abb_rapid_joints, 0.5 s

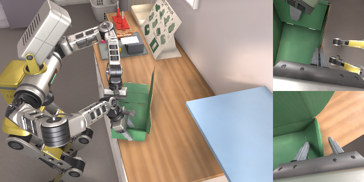R joints 120 35 -125 113 77 -58 -99, 495 -142 857, 47 1 -88, 0 -100 0, 65. L joints 105 26 -104 106 -75 58 -15, 404 -14 857, 2 -37 -93, -100 1 -3, 3. Torso joints 280. Base. Camera 567 -842 1817, -5 71 -70, 100 9 2
T_ROB_R: MoveAbsJ [120.1,35.1,-125.1,113.1,77.2,-58.1,-99.1], vmax, fine, tool0;
T_ROB_R: g_MoveTo 65.4;
T_ROB_L: MoveAbsJ [105.1,26.0,-104.2,105.9,-74.9,58.0,-15.2], vmax, fine, tool0;
T_ROB_L: g_MoveTo 2.7;
Set_torso [280.4];
Set_base [0.0,0.0,0.0];

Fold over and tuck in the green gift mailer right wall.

T_ROB_R: MoveAbsJ [119.0,34.5,-125.6,113.1,75.3,-58.1,-97.1], vmax, fine, tool0;
T_ROB_R: g_MoveTo 59.5;
T_ROB_L: MoveAbsJ [105.2,25.9,-104.3,105.9,-74.8,58.1,-14.7], vmax, fine, tool0;
T_ROB_L: g_MoveTo 0.0;
